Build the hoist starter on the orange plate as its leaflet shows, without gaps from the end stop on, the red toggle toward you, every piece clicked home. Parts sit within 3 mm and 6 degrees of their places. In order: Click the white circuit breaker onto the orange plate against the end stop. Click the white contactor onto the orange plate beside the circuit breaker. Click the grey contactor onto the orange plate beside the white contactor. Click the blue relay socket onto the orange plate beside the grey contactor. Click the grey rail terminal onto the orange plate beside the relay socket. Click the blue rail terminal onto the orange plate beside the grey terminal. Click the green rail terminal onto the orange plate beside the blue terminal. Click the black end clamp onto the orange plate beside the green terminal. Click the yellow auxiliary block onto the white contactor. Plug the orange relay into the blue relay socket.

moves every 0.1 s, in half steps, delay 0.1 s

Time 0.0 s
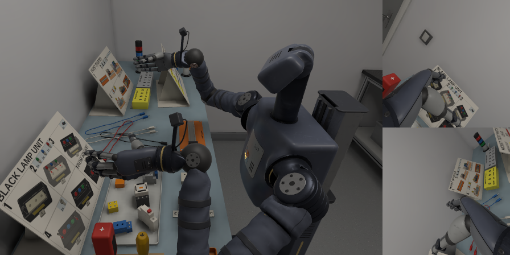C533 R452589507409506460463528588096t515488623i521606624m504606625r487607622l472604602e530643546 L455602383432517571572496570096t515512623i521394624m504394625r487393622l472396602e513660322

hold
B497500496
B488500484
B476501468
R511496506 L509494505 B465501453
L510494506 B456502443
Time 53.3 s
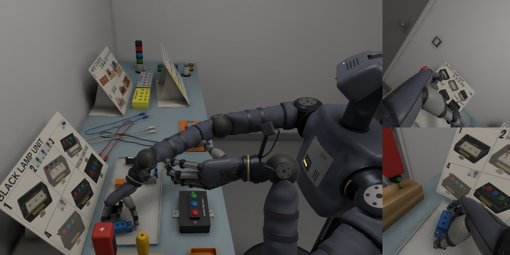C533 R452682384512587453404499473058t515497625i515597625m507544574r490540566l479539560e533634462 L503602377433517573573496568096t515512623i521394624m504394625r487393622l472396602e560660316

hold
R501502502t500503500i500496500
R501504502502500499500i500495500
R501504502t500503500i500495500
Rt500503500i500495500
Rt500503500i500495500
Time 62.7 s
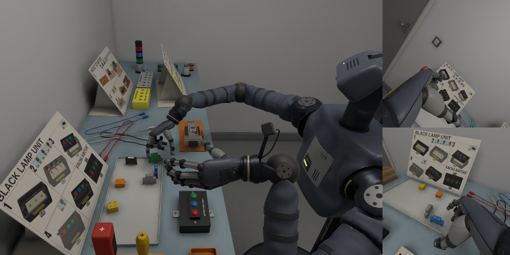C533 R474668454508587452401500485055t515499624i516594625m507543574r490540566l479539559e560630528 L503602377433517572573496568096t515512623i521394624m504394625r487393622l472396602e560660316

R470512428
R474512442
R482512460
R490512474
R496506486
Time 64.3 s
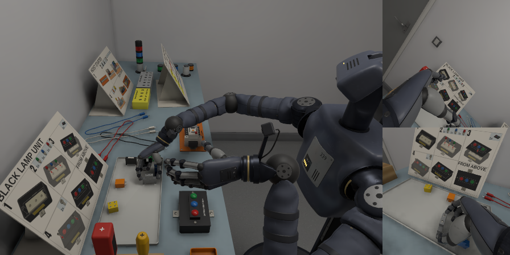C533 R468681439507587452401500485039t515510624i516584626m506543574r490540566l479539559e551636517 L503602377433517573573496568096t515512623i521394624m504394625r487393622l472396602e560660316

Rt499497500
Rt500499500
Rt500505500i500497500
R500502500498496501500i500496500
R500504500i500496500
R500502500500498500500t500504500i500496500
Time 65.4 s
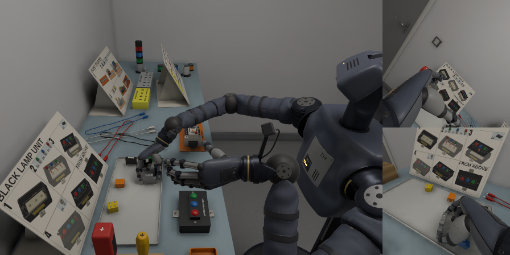C533 R468681439508587452401500483033t515513625i515578626m506543574r490540566l478539560e551637517 L503602377433517573573496568096t515512623i521394624m504394625r487393622l472396602e560660316

R501480502t502528494i503473493m500500497r500500497l501500497
R502460505t504539489i505464488r500500497
R509442520m500500497r500500497l501500497
R515432539t503539488i504462487m500500497r500500497
R524438564500502500500t504539488i502462486m500500497r500500497l501501498e534466546
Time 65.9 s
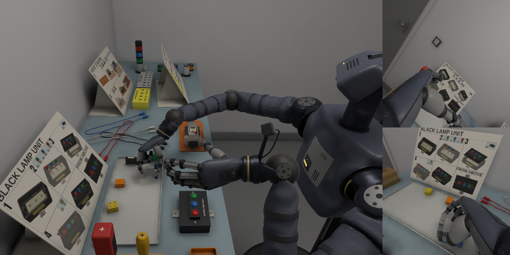C533 R469669444508587452401500483029t514516624i519576626m506544570r490540562l479539556e553632521 L503602377433517573573496568096t515512623i521394624m504394625r487393622l472396602e560660316

R533452584m500500497r500500497l500500498
R536466596
R538478599499502498500t508539488m500500497r500501497l500500498
R539484601
R539486601500502500500m500500497l500501498
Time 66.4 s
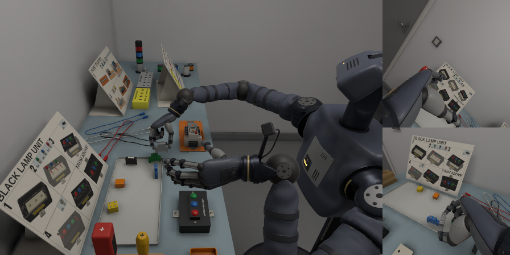C533 R478661467507587451401500485029t514516624i519576626m506544566r490540558l479540553e566628534 L503602378433517573573496568096t515512623i521394624m504394625r487393622l472396602e560660316

R540486600
R540486600500502500500t506539487m500501498r500501499l500501499
R540488600
R539490601501502497500
R539488601501504497500t506539488m500501500r499501499l500501499
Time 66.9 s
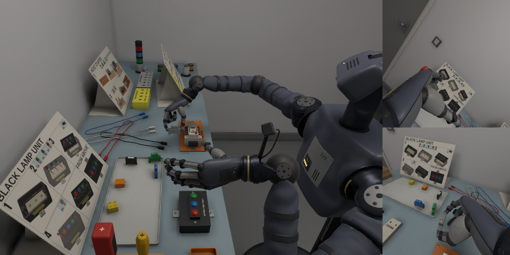C533 R491657498506587452401500488029t516516624i519576626m506545563r490541557l478541551e589624546 L503602378433517573573496568096t515512623i521394624m504394625r487393622l472396602e560660316

R540488600500504500500
R540490600500504500500
R540496600500504500500
R538506595500504500500
R537520588502504499500
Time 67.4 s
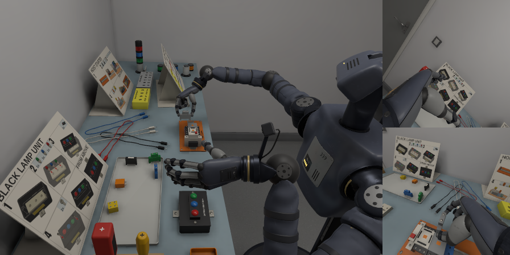C533 R502656525503587451400499492030t518516624i518576626m506545563r490542556l478542551e604619549 L503602378433517573573496568096t515512623i521394624m504394625r487393622l472396602e560660316

R532542571502504499500
R523562551
R514570531
R507568516
R503554507
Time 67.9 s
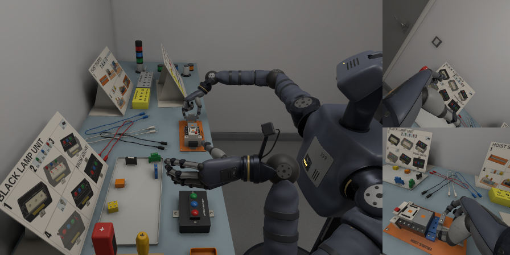C533 R508672538503587452400500494030t518516624i518576626m506545563r490542556l478542551e607619549 L503602378433517573573496568096t515512623i521394624m504394625r487393622l472396602e560660316

R503538501500502500500
R502518499
hold
hold
R501504497
R500510496
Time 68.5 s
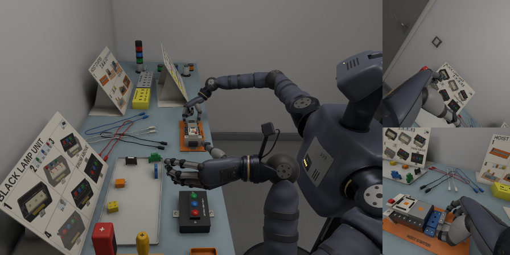C533 R508677538502587451400499494030t518516624i518576626m506545563r490542556l478542551e607619549 L503602378433517573573496568096t515512623i521394624m504394625r487393622l472396602e560660316

R500516496
R501518493503500501500
R502518495
R501516497
R501520497
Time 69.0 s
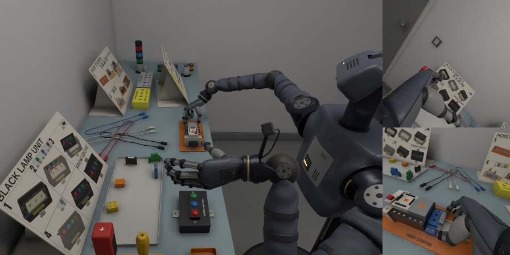C533 R508680537502588452400499494030t517516624i519576626m506545563r490542556l478542551e607620549 L503602378433517573573496568096t515512623i521394624m504394625r487393622l472396602e560660316

R500526496
R500532496
R500538496t501539487r500501500 L496502502
R500542496
R500546496501500497500
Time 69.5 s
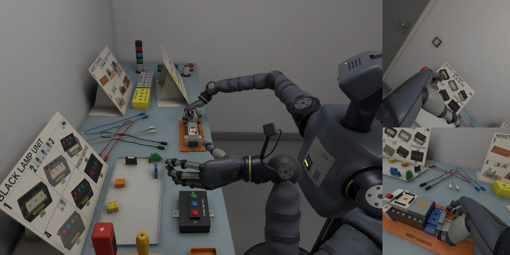C533 R508682537500588452400498495030t519516624i519576625m506545563r490543556l478542551e606620549 L504602377433517573573496568096t515512623i521394624m504394625r487393622l472396602e560660316

R500546496
R501534497 L494500505
R501522497
R501514497
R502504499
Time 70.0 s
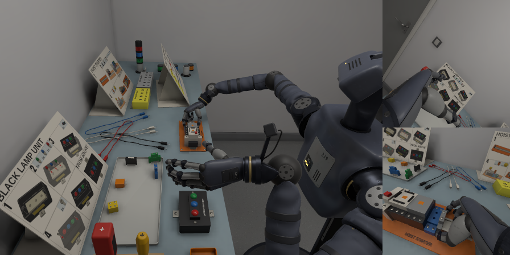C533 R508683537501588452400498495030t519515624i519575625m506545563r490543556l478542551e606620549 L504602377433517573573496568096t515512623i521394624m504394625r487393622l472396602e560660316

R502496499
R502496499 L499500503
hold
hold
hold
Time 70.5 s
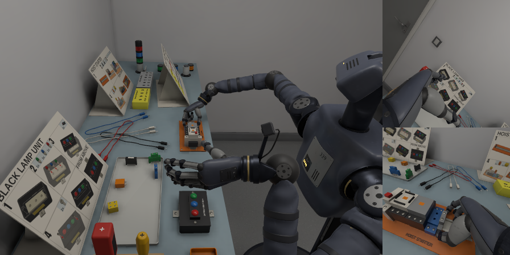C533 R508683537501588452400499495030t517515624i518575625m506545563r490543556l478542551e606620549 L503602377433517573573496568096t515512623i521394624m504394625r487393622l472396602e560660316

R500500500t501521496i500480495
R499500498t501500500i500499500
R500498500t500499500i500501500
R500494500t500498500i501502500
R498480496502496499500t500497500i501503500
R498466495504494500500t500492499i500507500m500499503r500499502l500499501
R496456486507486501500t499495500i498506500m500499506r500497503l501498505
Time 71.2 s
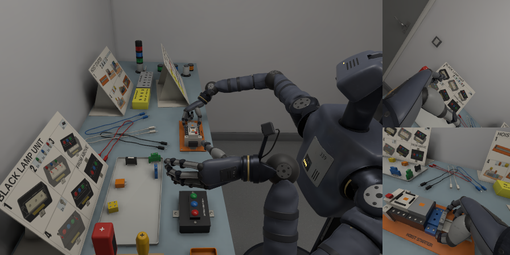C533 R508680537502588453400499493036t517511624i518580625m506545563r490543556l478542551e607619549 L503602378433517573573496568096t515512623i521394624m504394625r487393622l472396602e560660316

R493454479512478501500t498498500i497503500m500500506r500498506l500499504
R487456471516474502500t498502500m500500506r500499504l501498504 L499500498
R484462465517470503500t499502500m500499505l501499504
R484466459518470505500m500499504r500500502l501499504
R485468456518470505500r500500502
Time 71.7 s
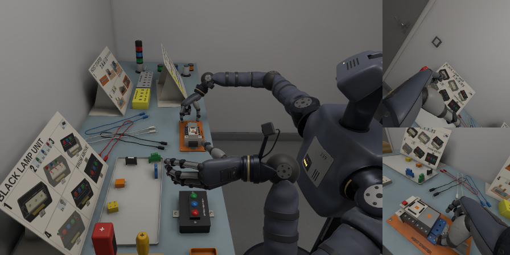C533 R505668530509594467405499470041t515508624i515584625m506544573r490540562l479539557e601621549 L503602377433517573573496568096t515512623i521394624m504394625r487393622l472396602e560660316

R482472451516470506500t500501500r500500502
R479476444517470508500r500500502 L501500502
R477482438517468508500r500500502
R476484436516468511500 L500500500
R476488432514470511500
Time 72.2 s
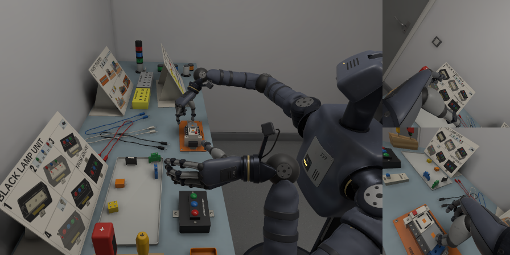C533 R500662517510598484416500446040t515509624i515584625m506543574r490540565l479539559e593624547 L503602378433517573573496568096t515512623i521394624m504394625r487393622l472396602e560660316

R475492430512470512500
R475496430512468512500
R475500430512468512500e453504479
R474502428510470513500
R476504427511470515500
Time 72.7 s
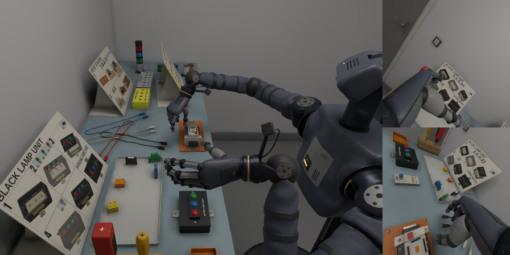C533 R492661497500600500438500421040t515509624i515584625m506543574r490540566l479539559e577627540 L503602378433517573573496568096t515512623i521394624m504394625r487393622l472396602e560660316

R478508427509468516500
R476508427507468516500
R474510428507470516500
R475512430507470516500
R478514431506470517500
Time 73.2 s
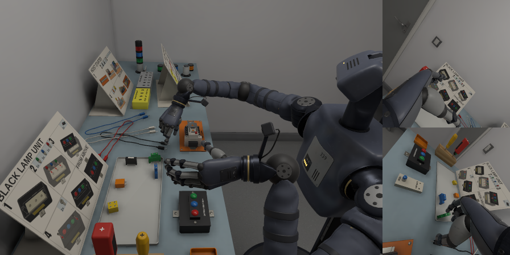C533 R484663477484599506464500407040t515509624i515584625m506543574r490540566l479539559e565631532 L503602378433517573573496568096t515512623i521394624m504394625r487393622l472396602e560660316

R479514433504470518500e467510471
R480514436504470518500e470508472
R481512443502470519500
R483512448502470519500
R487510456501472517500
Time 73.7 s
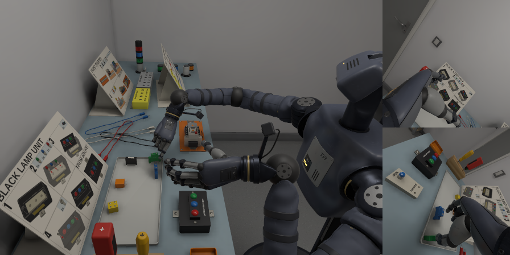C533 R478666459466594502493500400040t515509624i515584625m506543574r490540566l479539559e557634524 L503602377433517573573496568096t515512623i521394624m504394625r487393622l472396602e560660316

R491510465500474515500
R492510473499480512500
R494510483498486510500
R497510488499490507500
hold
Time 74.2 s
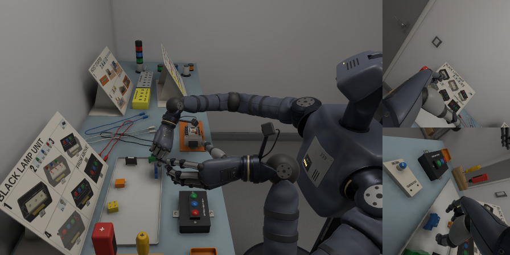C533 R475669451455589494513500401040t515509624i515584625m506543574r490540566l479539559e554638520 L503602377433517573573496568096t515512623i521394624m504394625r487393622l472396602e560660316

R499500498500498500500
hold
hold
R501514502t500504500i500496500
R501528502498502501500t500505500i500495500
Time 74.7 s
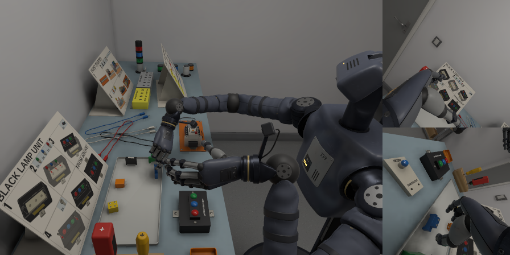C533 R475670450455589494515500401039t515509624i515584625m506543574r490540566l479539559e554638520 L503602378433517573573496568096t515512623i521394624m504394625r487393622l472396602e560660316

R499532503t500505500i500495500
R501526502t500504500i500495500
R500514500t500503500
Ri500497500
R502500499t501514498i501485497m500500498r500500499l500501499
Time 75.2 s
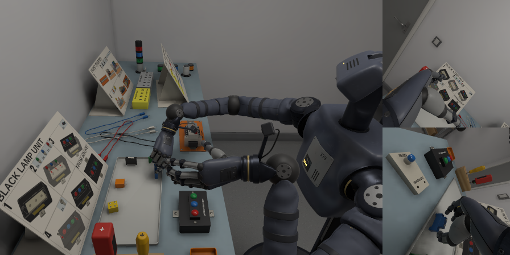C533 R474676451455589493514500401029t515516624i515576625m506543574r490540566l479539559e555641520 L503602378433517573573496568096t515512623i521394624m504394625r487393622l472396602e560660316

Rt500505500i500495500m500500501r500500501l500501500
R500500500t499500501m500500501r500500501l500500501
R498502501500498500500t499497501
R497506499502496499500t501513497i501487497m500500499r500500498l500500499
Rt500503500i499497500m499500500r500500499l501500500
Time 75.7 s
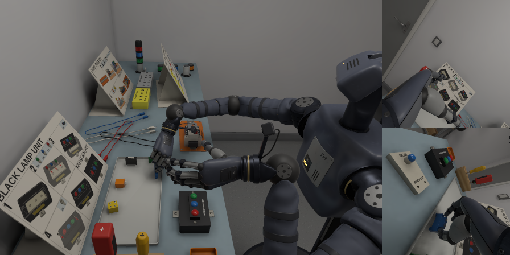C533 R474677451455589493515500401021t515521624i516570625m506543574r490540566l478539560e555641520 L503602378433517573573496568096t515512623i521394624m504394625r487393622l472396602e560660316

Rm500500501r500500501
Rt501512497i502489497m500500499r500500499l500500499
Rt502528491i504474490m500500497r500500497l500500497
Rt504536485i506466484
R501498502t504535486i506467485m500500497r500500497l501501497
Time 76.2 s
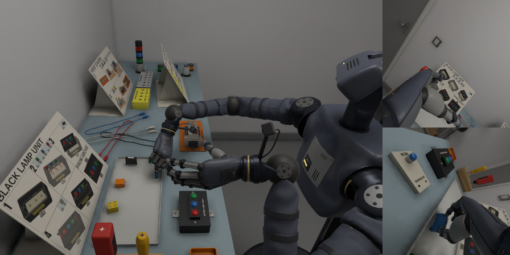C533 R474677451455589493515500401013t515527624i515566624m506543572r490540564l479539557e555641520 L503602378433517573573496568096t515512623i521394624m504394625r487393622l472396602e560660316

R506486504501504502500m500500497r500500497
R511474510501510502500i506467485m500500497l501501498
R521468521500518500500m500500497r500500497l500500498
R527468532498526501500e534476542
R532468543498532501500m500500497r500501497l500500498
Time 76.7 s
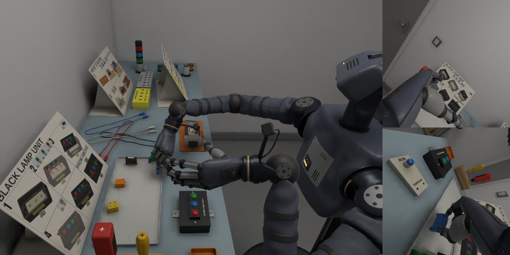C533 R478672454454589498505501400012t515527624i516565624m506543567r490540559l479540554e560637526 L503602377433517573573496568096t515512623i521394624m504394625r487393622l472396602e560660316

R535468554499534498500
R535468563499536498500m500500497l500501498
R534466570500536500500
R532466578500536500500m500501498r500501499l500501499
R531466580500536500500
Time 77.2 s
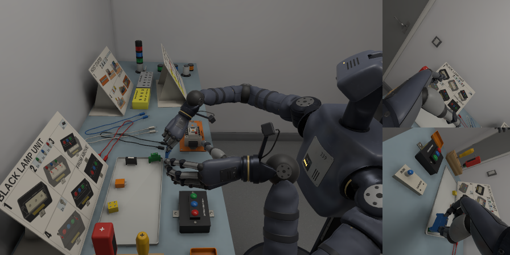C533 R487663472456589513471500404012t515527624i516565624m506544563r490541557l478541551e576630539 L503602378433517573573496568096t515512623i521394624m504394625r487393622l472396602e560660316

R530468581499536498500
R527468580499536498500m500501500r499502499
R526470578500536500500
R524470579502536499500
R523472580502534499500
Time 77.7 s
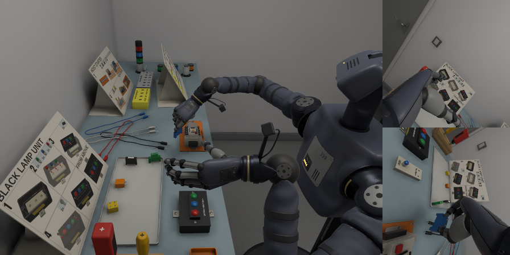C533 R496654495463589527440500420013t515527624i516565624m506545563r490543556l478541551e592623546 L503602378433517573573496568096t515512623i521394624m504394625r487393622l472396602e560660316

R523472580500534500500
R523474582500536500500
R521474582500536500500
R521478582502536499500
R521482582502536499500
